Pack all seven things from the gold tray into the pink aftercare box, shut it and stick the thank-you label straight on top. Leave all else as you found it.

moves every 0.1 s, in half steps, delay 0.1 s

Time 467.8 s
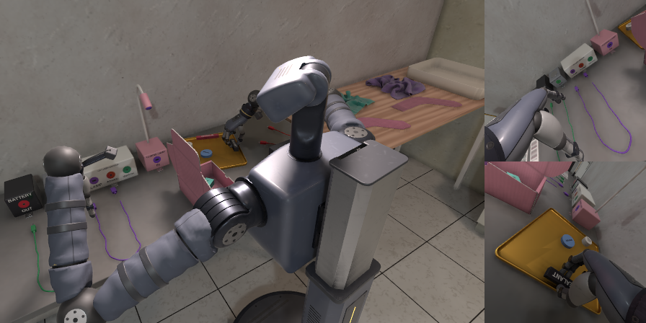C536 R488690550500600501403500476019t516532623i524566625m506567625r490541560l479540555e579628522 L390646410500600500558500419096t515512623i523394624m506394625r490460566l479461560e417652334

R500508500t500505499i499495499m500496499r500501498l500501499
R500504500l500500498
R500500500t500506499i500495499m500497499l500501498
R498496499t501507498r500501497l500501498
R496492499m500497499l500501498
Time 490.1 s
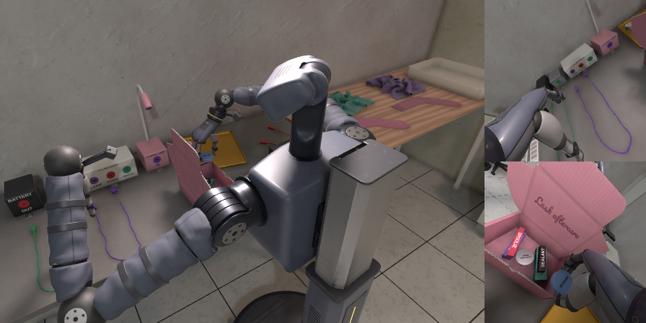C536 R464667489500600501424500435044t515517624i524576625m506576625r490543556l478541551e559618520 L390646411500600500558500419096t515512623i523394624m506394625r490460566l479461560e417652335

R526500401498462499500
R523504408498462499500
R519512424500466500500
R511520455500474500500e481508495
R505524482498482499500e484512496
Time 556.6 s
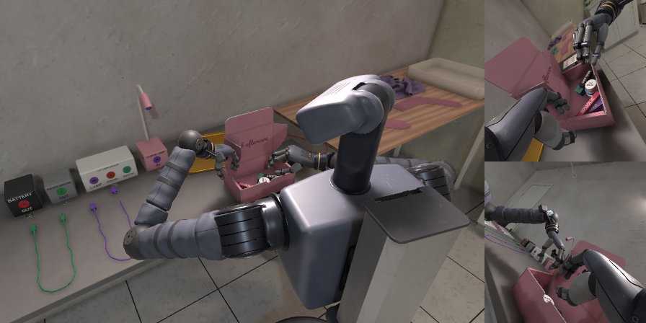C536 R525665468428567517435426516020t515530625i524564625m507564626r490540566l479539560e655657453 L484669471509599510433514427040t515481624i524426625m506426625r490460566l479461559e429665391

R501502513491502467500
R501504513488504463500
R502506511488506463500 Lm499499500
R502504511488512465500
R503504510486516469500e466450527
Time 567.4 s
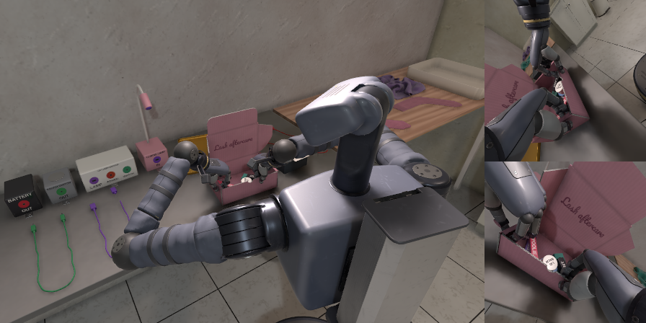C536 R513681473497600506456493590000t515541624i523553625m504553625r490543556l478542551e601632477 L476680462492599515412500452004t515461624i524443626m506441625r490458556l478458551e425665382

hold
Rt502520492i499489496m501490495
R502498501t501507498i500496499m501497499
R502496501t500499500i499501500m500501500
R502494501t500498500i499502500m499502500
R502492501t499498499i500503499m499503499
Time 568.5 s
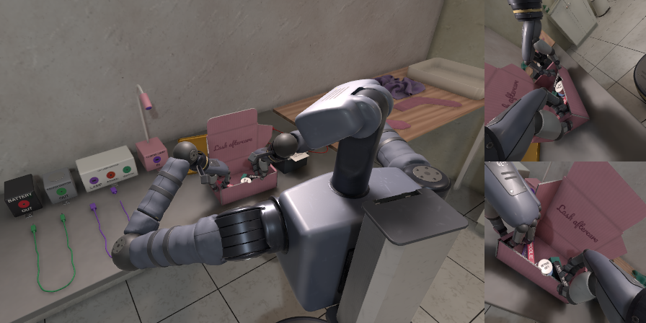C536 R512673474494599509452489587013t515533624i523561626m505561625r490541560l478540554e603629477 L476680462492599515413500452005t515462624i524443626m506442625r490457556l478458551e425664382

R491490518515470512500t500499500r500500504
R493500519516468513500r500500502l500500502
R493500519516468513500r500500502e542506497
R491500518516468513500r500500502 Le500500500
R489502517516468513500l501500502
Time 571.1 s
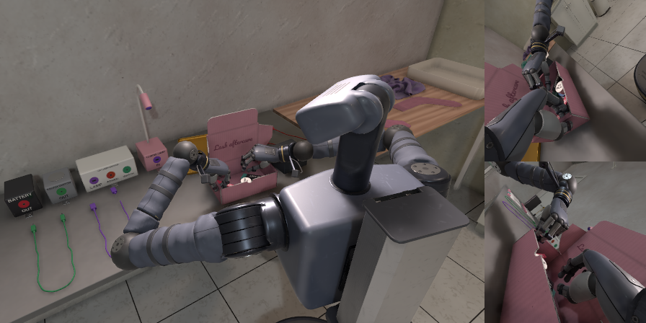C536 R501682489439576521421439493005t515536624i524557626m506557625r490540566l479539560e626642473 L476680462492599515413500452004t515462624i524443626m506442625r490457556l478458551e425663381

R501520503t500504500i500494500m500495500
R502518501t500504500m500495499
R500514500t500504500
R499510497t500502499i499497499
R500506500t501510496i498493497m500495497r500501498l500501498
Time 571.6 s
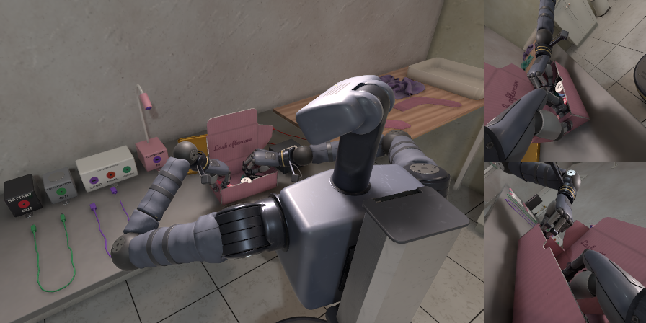C536 R501686490439576522421439493000t515542624i524551626m506551625r490540566l479539560e626646472 L476680462492599515413500452005t515462624i524443626m506442625r490457556l478458551e425663381

Rt503519492i497487495m499490495r500500497l501500497 Lt504481493
Rt504525488i496485494m499487493r500500497l501500497
Rt502517493i496489496m499491496r500500497l501501497
Rt501507498i497494498m501496499r500500497l501501497
R500504500t503516493i497490496m501493496r500500497
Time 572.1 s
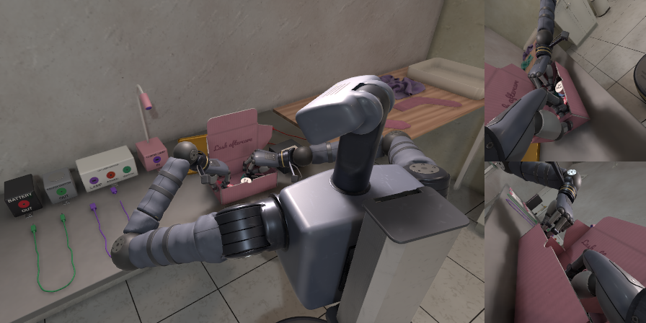C536 R501686490439576521421439493000t514544623i523548625m505549625r490540561l479540555e626646472 L476680462492599515413500452005t515462624i524443626m506442625r490457556l478458551e425663381

R500508500t504524488i496487494m500489493r500500497l500500498
Rt504524488r500500497l500500498
Rm498488493l500500498
Rr499501498l500501498
hold
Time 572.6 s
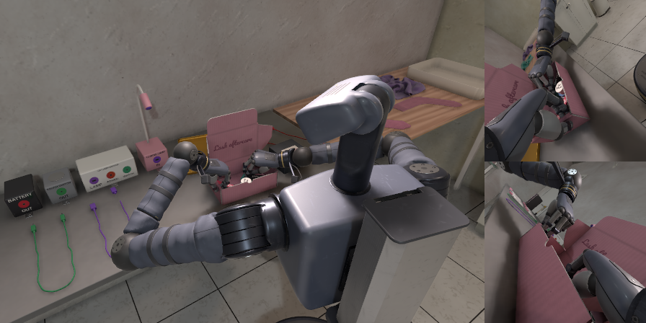C536 R501687490439576522421438493000t516546622i526547625m508549624r490540557l479541552e626646472 L476680462492599515412500452005t515462624i524443626m506442625r490457556l478458551e425663381

hold
R499504502t502522489r500502499l500501499
R498504506
R496504511
R494504515t501519491i494490495m497490494
R491504518t500513494i495492496m497492496l500500501
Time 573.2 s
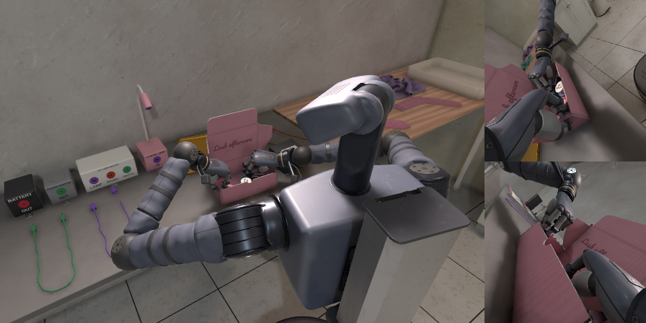C536 R500687491438576521422438493000t517547622i526547625m508549624r490542556l478542551e625646472 L476680462492598515413500452005t515462624i524443626m506442625r490457556l478458551e425663381

R491504518t500508497i495495498m498495498r500500501l500499502
R492504516t499502499i496497499m499497499r500499503l501499503
R494502515t500502500r500499504l501499503
R496498509i498497498m500497498r500499504l501499503
R499492504t501504499
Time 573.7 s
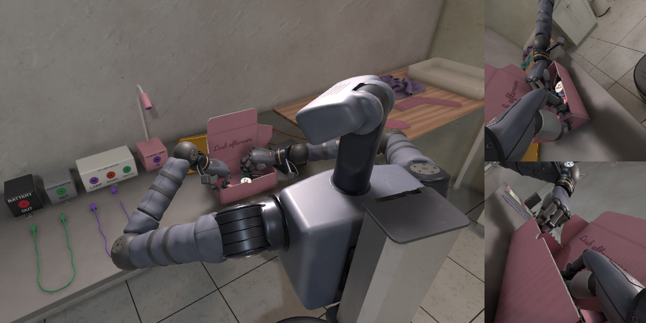C536 R499686495439576521421439493000t515545623i524549625m506550625r490541560l479540555e622644473 L476680462492599515413500452005t515462624i524443626m506442625r490457556l478458551e425663381

R501480498t501503499m500498499
R503466493t501504499m500497499l500500501
R505464487t501506498i499497499
R507468488t501506498m499497498
R505480491t500501500i500500499m500499499r500500499l500500499
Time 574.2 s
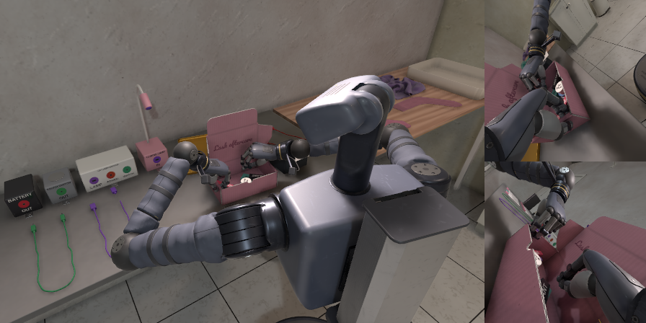C536 R499679493439576522421439493000t515544624i524549625m506549625r490541562l479540556e624639474 L476680462492599515413500452005t515462624i524443626m506442625r490457556l478458551e425663381

Rt500499500i500501500m499500500r499500500l501500500
Rr500500501
Rm499500500r500500502l500500501
Rt500500499i501501500
hold
Rt500501499r500500499l501500499
R500500500500504500500t500499500i502507502m500502500
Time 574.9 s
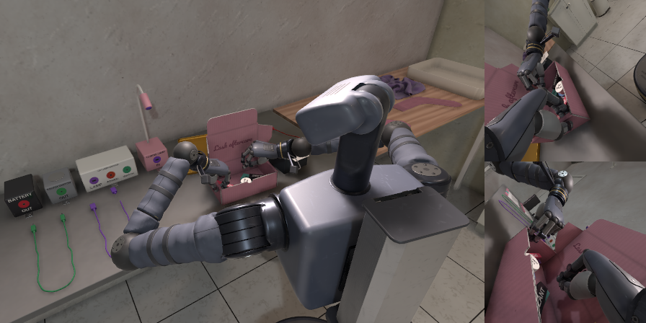C536 R500678493439576521421439493000t514543623i524548625m505550625r490541563l478540557e625638474 L476680462492599515412500452005t515462624i524443626m506442625r490457556l478458551e425663381

R501498498497508497500t499487502i502515503m500514502r500500501l500500501
R501498496493514495500t499472502i503528502m500526502r500500502l500499502
R502496494488522493500t500470500i501527500m501526500l500499503 Lt502481492m500508496
R507498494485530490500i500521498m501520499r500500502l500500502
R507496492485532490500t501491499i498511498m501510499
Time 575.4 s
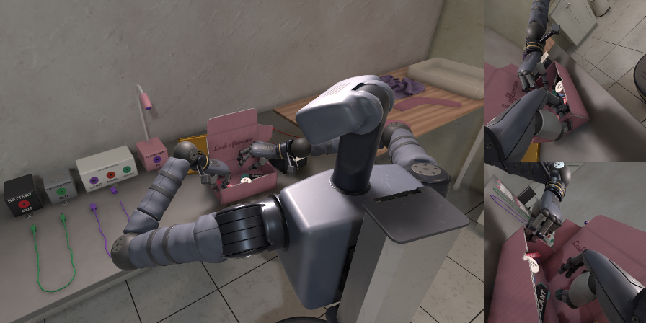C536 R500678492445580524419442508046t514515624i526576627m506577626r490541564l479539559e625639474 L476680462492599515413500452005t515462624i524443626m506442625r490457556l478458551e425663381

R505496491485532490500
R505496491485532490500r500499501
R505496493485532490500t500501501
R505496493485532488500i499499499m500499499e474490507
R505498493485532488500e467484509
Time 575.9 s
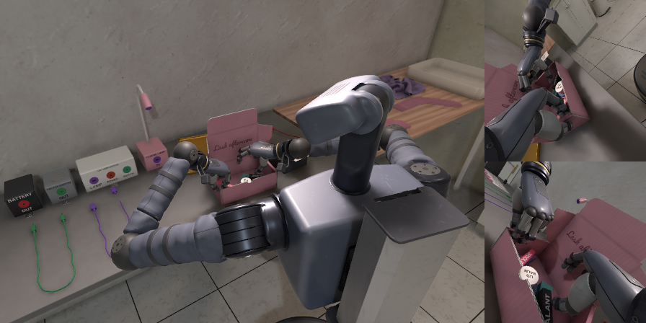C536 R503677490461588526421454540057t514511624i524583626m506583626r490540566l478539559e621640474 L476680462492599515413500452005t515462624i524443626m507442625r490457556l478458551e425663381

R505498493485532490500t501501500
R507498494483532489500
R506496496484532487500
R504498495485532488500
R505500493485534490500
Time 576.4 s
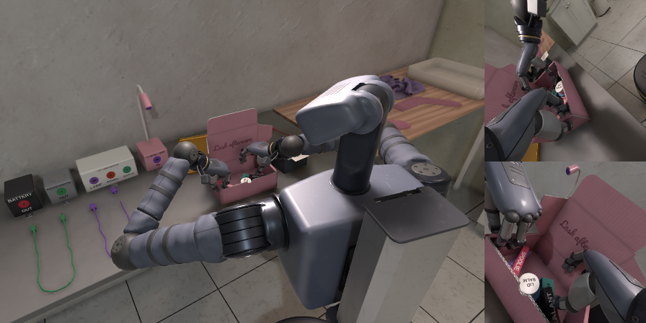C536 R505677489478595521433470568055t515512625i524582625m506582625r490540566l478539559e611638476 L476680462492599515413500452005t515462624i524443626m507442625r490457556l478458551e425663381

R506500496485534490500
R506500496485532488500e456484502
R506500496484532487500
R506500496483532489500
R506502496485532490500
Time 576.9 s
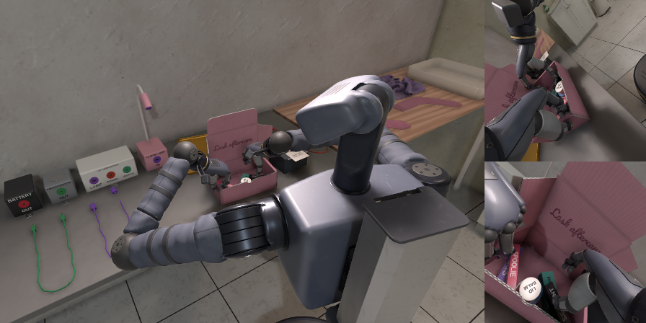C536 R507678487493599511455487588055t515512625i524582625m506582625r490540566l478539559e600635476 L476680462492599515413500452005t515462624i524443626m507442625r490457556l478458551e425663381

R506502496485532490500
R506502496485532488500
R508502497485532488500
R508502497485530490500
R506502496485530490500e472488495
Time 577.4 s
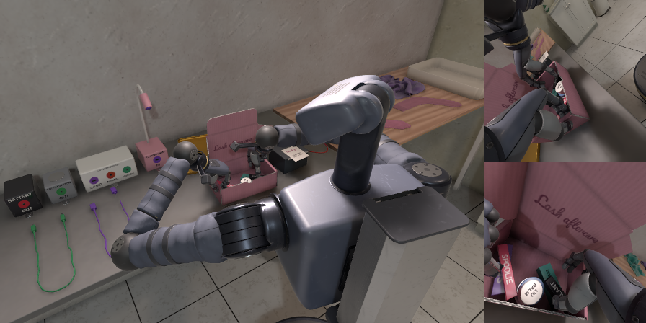C536 R509678485504600497483504598055t515512625i524582625m506582625r490540566l478539559e591635475 L476680462492599515413500452005t515462624i524443626m507442625r490457556l478458551e425663381

R506502496487528490500e474478496
R505500498490520492500e477474498
R503500499493512495500
hold
R500500500
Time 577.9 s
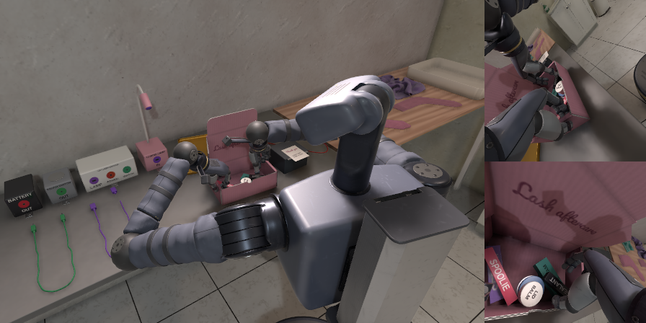C536 R510678484509599486503514599055t515512625i524582625m506582625r490540566l478539559e586631475 L476680462492599515413500452005t515462624i524443626m507442625r490457556l478458551e425663381

Lt503481493m499508497
hold
R500504500
R500512500500498500500
R500520500
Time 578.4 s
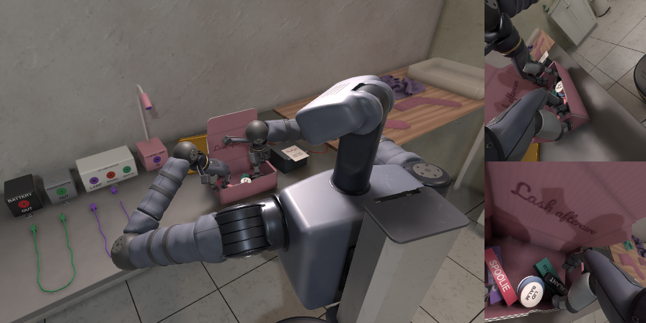C536 R510679484509599486502514599055t515512625i524582625m506582625r490540566l478539559e586632475 L476680462492599515413500452005t515462624i524443626m506442625r490457556l478458551e425663381

R500528500
R502532501
R502532501
R500528500
R500524500
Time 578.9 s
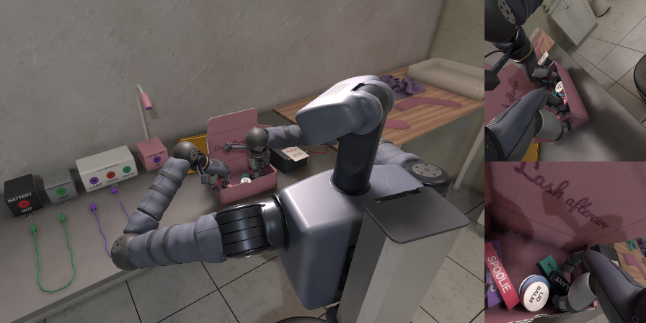C536 R510687485509599486502514599055t515512625i524582625m506582625r490540566l478539559e586636474 L476680462492599515413500452005t515462624i524443626m506442625r490457556l478458551e425663381

R500516500
hold
R502504501
Rl501500501
hold
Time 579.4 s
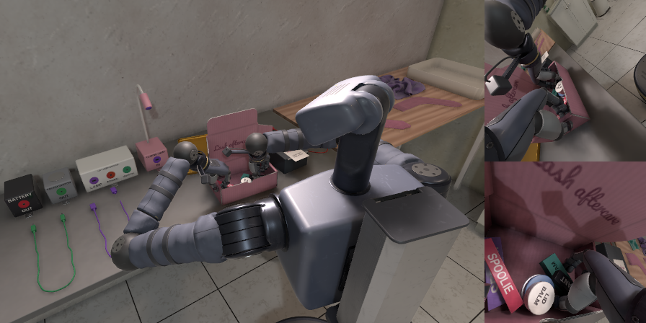C536 R510690484510599486501514599055t515512625i524582625m506582625r490540566l479539559e586638474 L476680462492599515413500452005t515462624i524443626m506442626r490457556l478458551e425663381

Rt500505500i500495501m500495501l500500501
R502500501
Ri500495500m500495500
Rt500504500i500494500m500494500
Rt500504500i500494500m500494500
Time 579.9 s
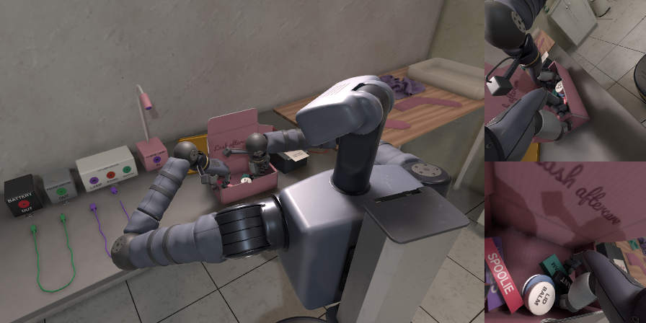C536 R510690485510599486502514599044t515517625i524576626m506576626r490540566l479539560e586638474 L476680462492599515413500452005t515462624i524443626m506442626r490457556l478458551e425663381

Rt500504500i500494500m500495500
Rt500504500i500501500m500494500
R502500501t500501500m500494500
Rt500499500m500494500
Rt500502499i500498499m500499499
